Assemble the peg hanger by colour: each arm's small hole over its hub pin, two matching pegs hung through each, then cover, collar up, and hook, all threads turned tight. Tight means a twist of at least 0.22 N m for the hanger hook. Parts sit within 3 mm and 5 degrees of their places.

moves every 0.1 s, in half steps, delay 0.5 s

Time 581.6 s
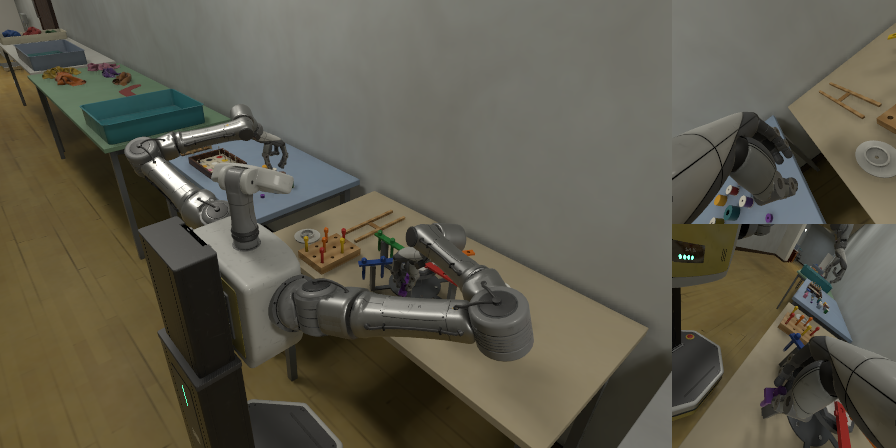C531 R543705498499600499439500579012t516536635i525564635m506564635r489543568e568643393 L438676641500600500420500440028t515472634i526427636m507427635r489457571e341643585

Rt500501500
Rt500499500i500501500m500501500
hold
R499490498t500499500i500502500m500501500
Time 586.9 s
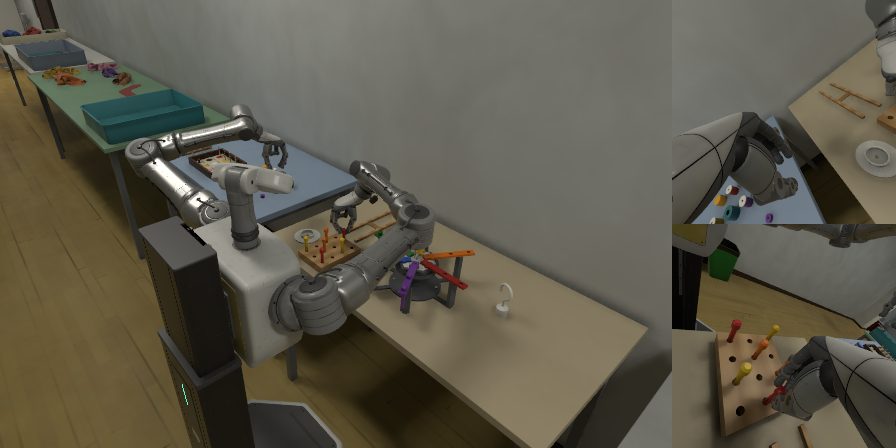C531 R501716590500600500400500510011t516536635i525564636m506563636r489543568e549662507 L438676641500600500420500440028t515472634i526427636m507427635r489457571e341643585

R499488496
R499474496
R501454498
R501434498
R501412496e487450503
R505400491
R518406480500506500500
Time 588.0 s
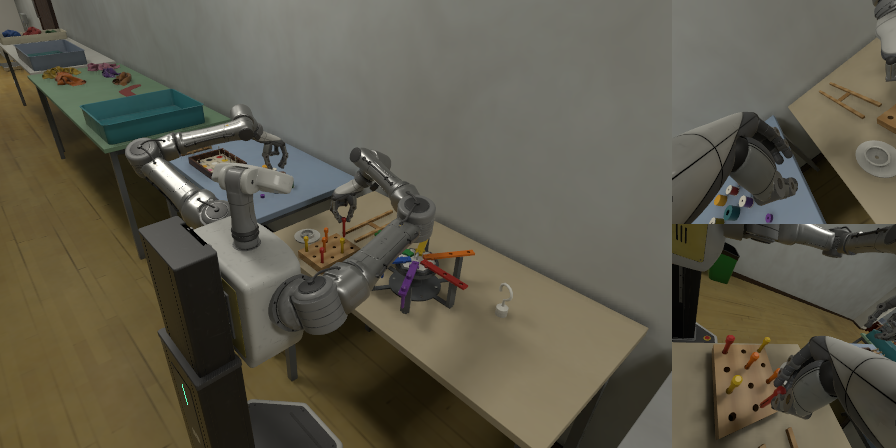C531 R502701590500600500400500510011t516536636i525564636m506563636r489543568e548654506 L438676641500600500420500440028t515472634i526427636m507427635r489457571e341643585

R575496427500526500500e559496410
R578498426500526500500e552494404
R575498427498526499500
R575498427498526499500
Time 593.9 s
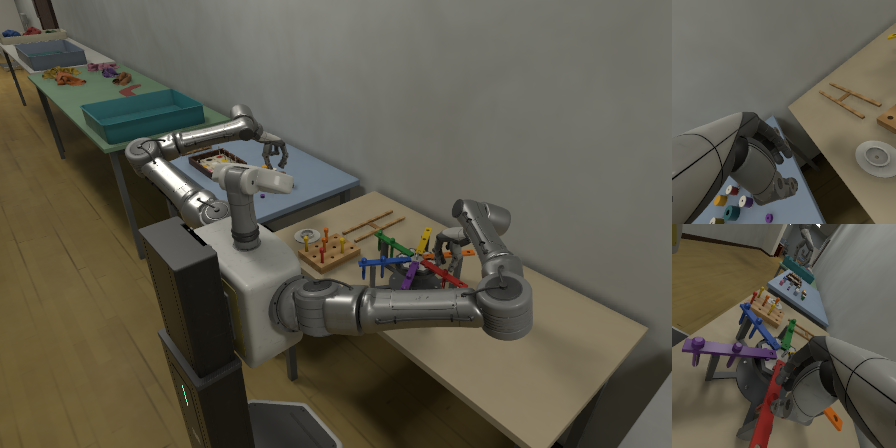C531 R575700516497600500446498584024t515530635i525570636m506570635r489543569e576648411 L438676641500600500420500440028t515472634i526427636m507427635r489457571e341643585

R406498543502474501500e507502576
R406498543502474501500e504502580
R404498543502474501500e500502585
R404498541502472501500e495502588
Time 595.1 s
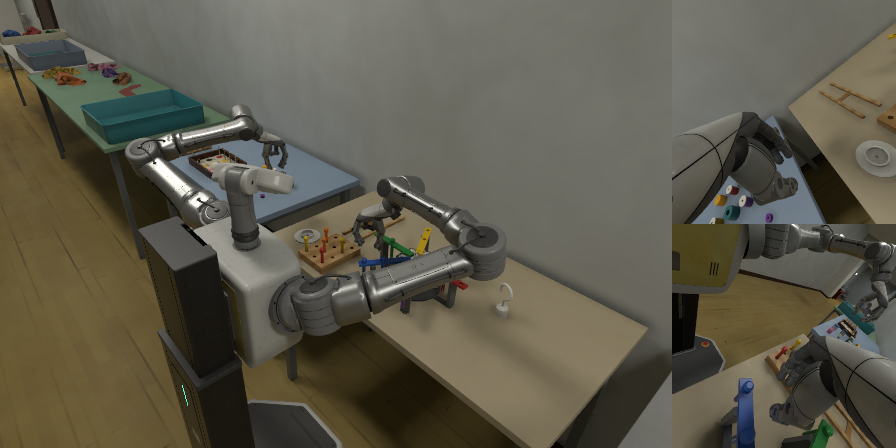C531 R518699543500600499409500542034t514526635i525576636m507576635r489543571e576646456 L438676641500600500420500440028t515472634i526427636m507427635r489457571e341643585

R442530524502484501500e468520560
R465544514502490501500e482528537
R484542504e493524517
R496528499
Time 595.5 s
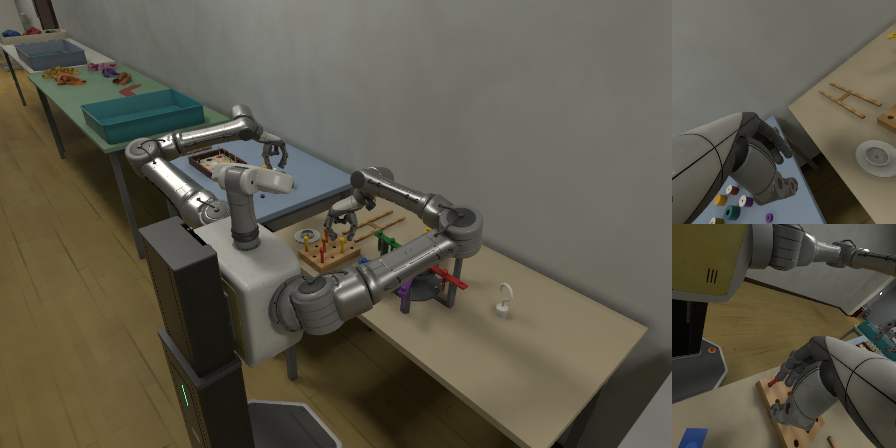C531 R496699553500600499403500523034t514526635i525576636m507576635r489543571e568647477 L438676641500600500420500440028t515472634i526427636m507427635r489457571e341643585

R499512496
hold
hold
R501498498
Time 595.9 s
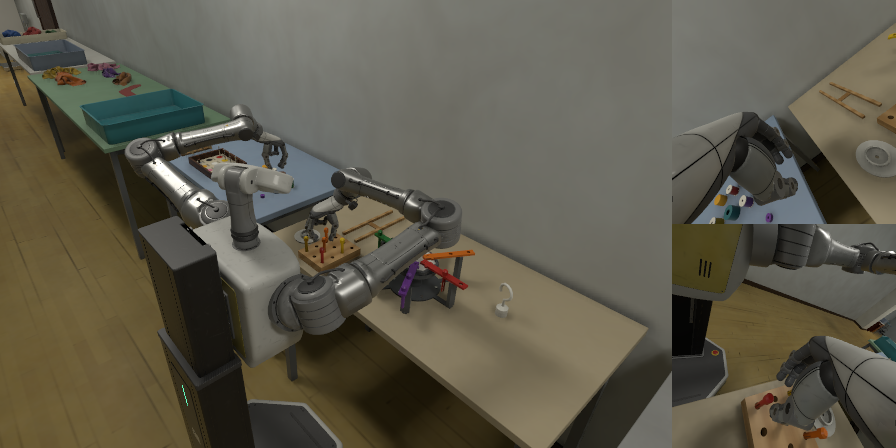C531 R483705559500600500401500510034t514526635i525576636m507576635r489543571e561651491 L437676641500600500420500440028t515472634i526427636m507427635r489457571e341643585

R501500498t501504500i500498500m500498500
R501512498t501507500i500494500m500495500
R501522498t502510500i500491500m500492500
R499526498t501505500i500490500m500490500
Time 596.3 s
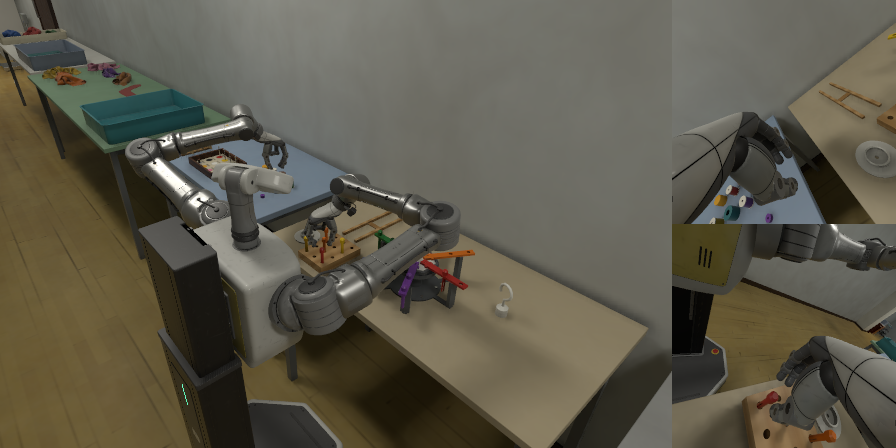C531 R482709560500600500400500510034t514526635i525576636m507576635r489543571e561653491 L438676641500600500420500440028t515472634i526427636m507427635r489457571e341643585

R499524496t501505500i500494500m500495500
R499514496t500502500m500498500
R499504498t501506499i500498499m500498499r500501499
Ri500497499r500500497
Rt500505498i500497499m500497499r500500497
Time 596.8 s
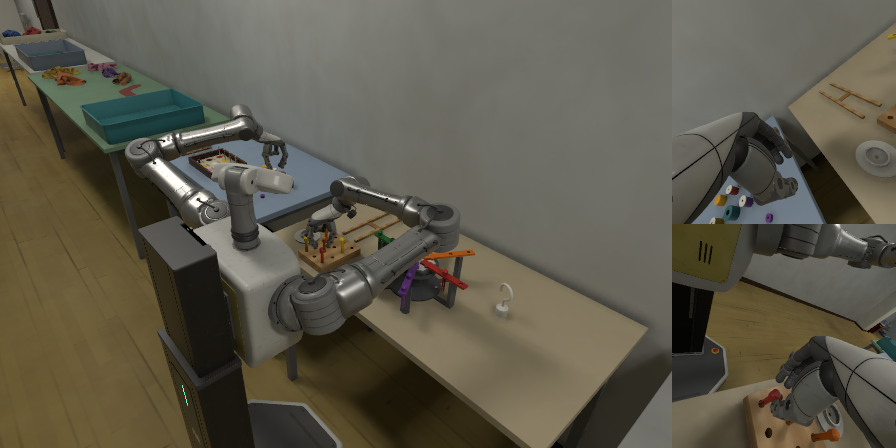C531 R483712560500600500400500510022t516532635i525570636m507571635r489543571e561654492 L438676641500600500420500440028t515472634i526427636m507427635r489457571e341643585

Rt501503500i500499500m499499500r500500497
Rt500502500i499499500
Rt500501500m499499500
Rt500503500
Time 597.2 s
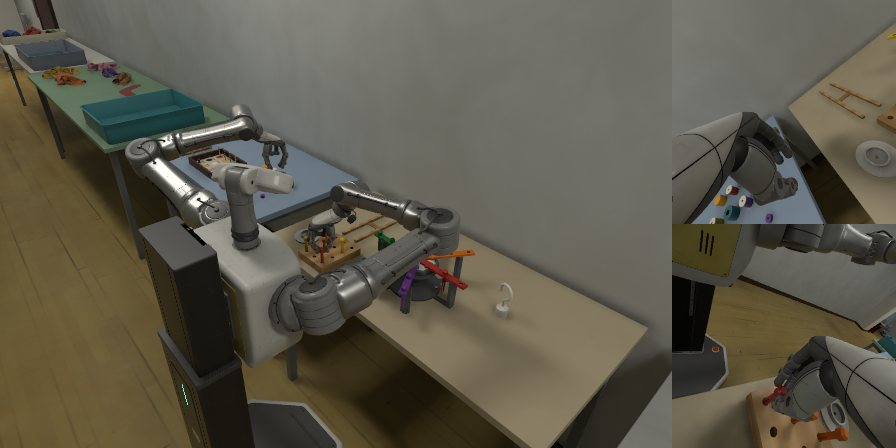C531 R482716560500600500400500510012t516537635i525565636m507565635r489543571e561657492 L438676641500600500420500440028t515472634i526427636m507427635r489457571e341643585

Rm501498500
Rt501504499i500499500
hold
hold
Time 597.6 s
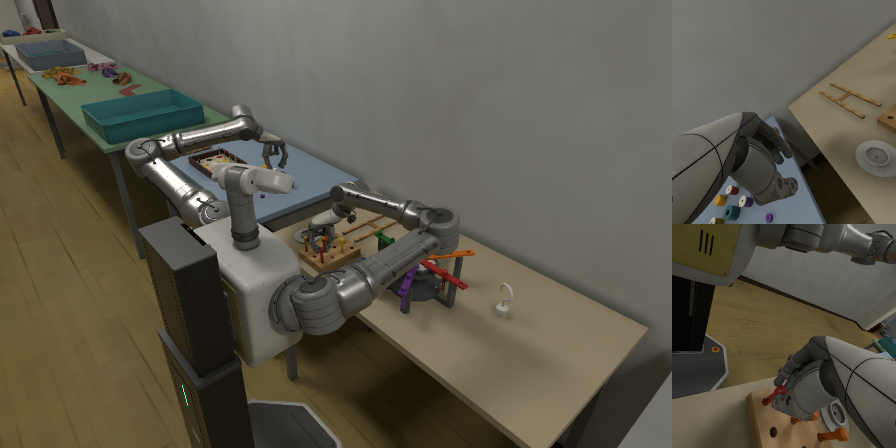C531 R482716560500600500400500510011t516537635i525565636m506565635r489544567e561657492 L438676641500600500420500440028t515472634i526427636m507427635r489457571e341643585

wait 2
R501488498
R501474498
R499452496e496474499
R499432496e495462497
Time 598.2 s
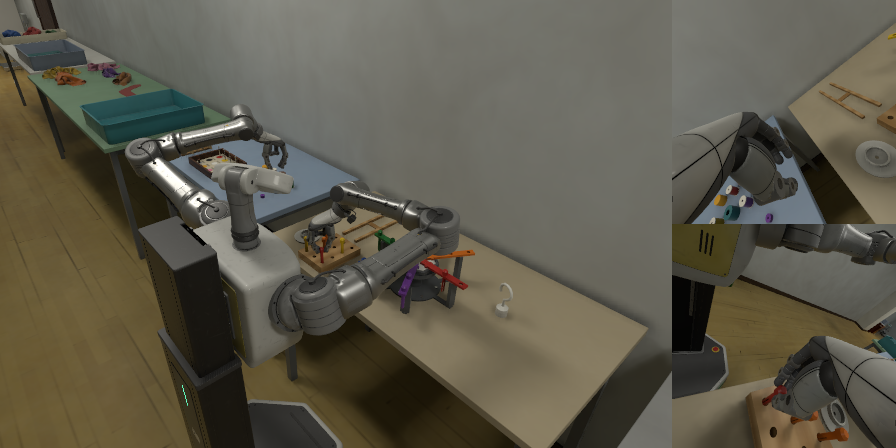C531 R482716560500600500400500510011t516538635i525565636m507565636r489544567e561657492 L438676641500600500420500440028t515472634i526427636m507427635r489457571e341643585

R501412496e493454494
R506402493e494454490
R522408487500506500500e502456478
R541424478500512500500e515464460
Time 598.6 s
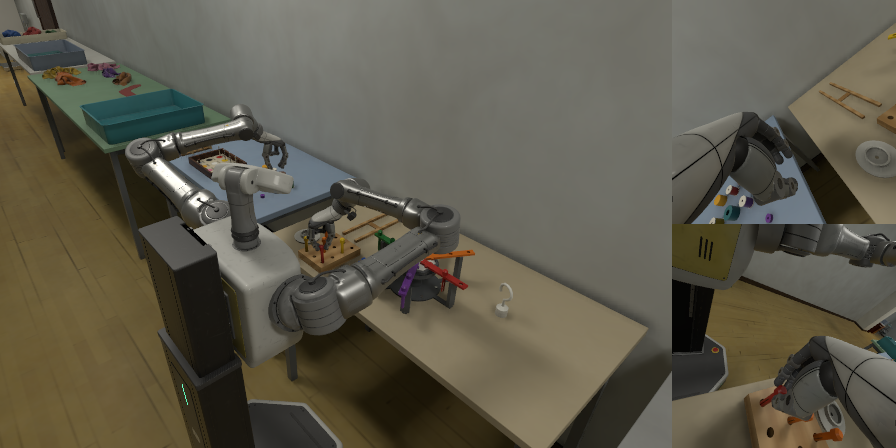C531 R483712560500600500400500510011t516538635i525565636m507565636r489544567e561655492 L438676641500600500420500440028t515472634i526427636m507427635r489457571e341643585

R564450463498518499500e531478438
R582472456498522499500e540488422
R591490452499526502500e541496409
R592498450500526500500e537502406
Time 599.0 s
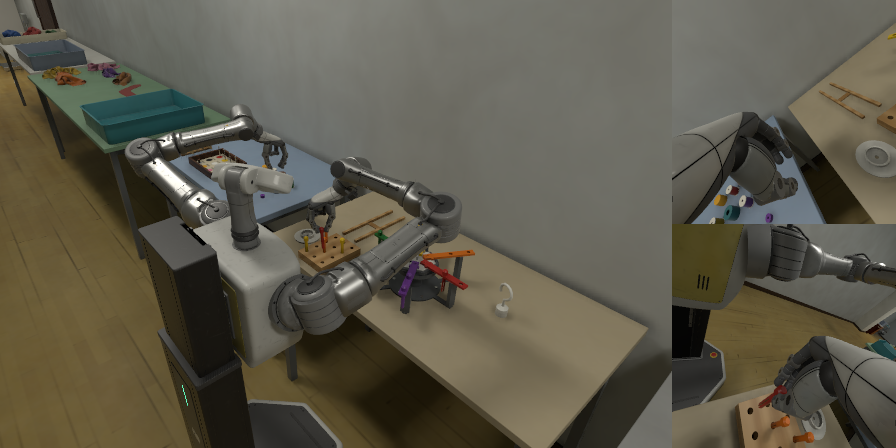C531 R484693559500600501401500510011t516538635i525565636m507565636r489544567e560645490 L438676641500600500420500440028t515472634i526427636m507427635r489457571e341643585

R592500450498526499500e533506407
R592498450498526499500e527504408
R594498451500526500500e518500408
R594498449501526498500
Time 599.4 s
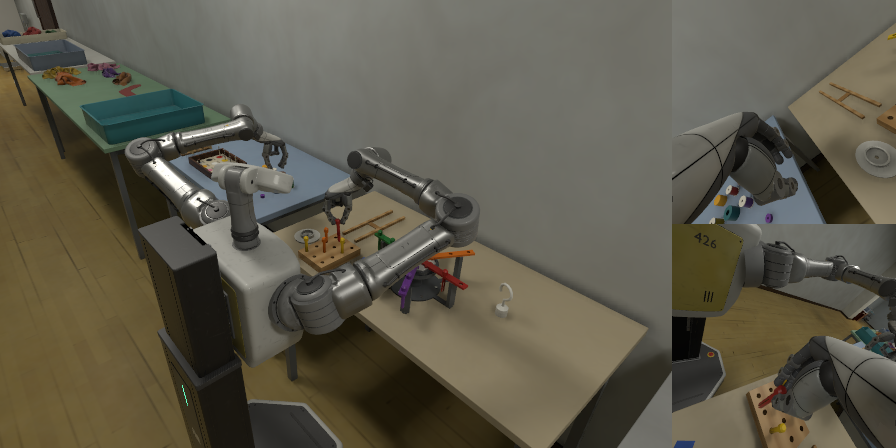C531 R499683552500600500403500525011t516538635i525565636m507565636r489544567e567639476 L438676641500600500420500440028t515472634i526427636m507427635r489457571e341643585

R594498451499526498500
R594498451498528499500
R592498450500528500500
R592500450500526500500e496504429
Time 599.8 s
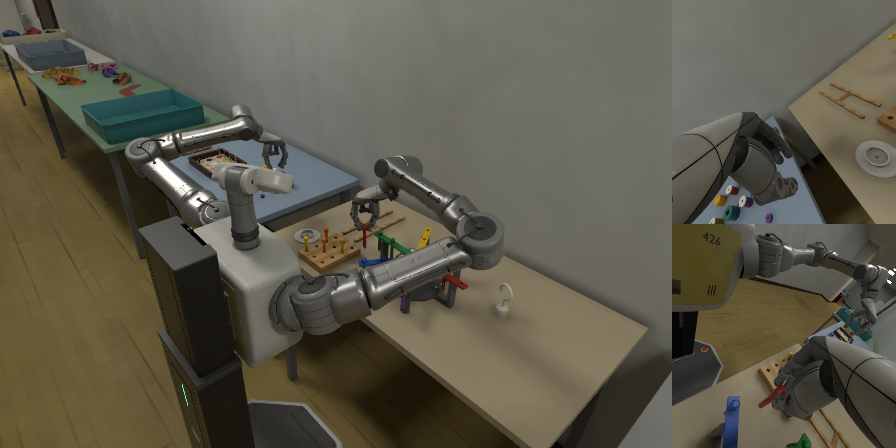C531 R520683541499600500410499544011t516538635i525565636m507565636r489544567e574640454 L438676641500600500420500440028t515472634i526427636m507427635r489457571e341643585

R592500450498526499500e492498436
R592498450499526498500e491500440
R594498451501526498500e490504444
R594498451500526500500e489504449
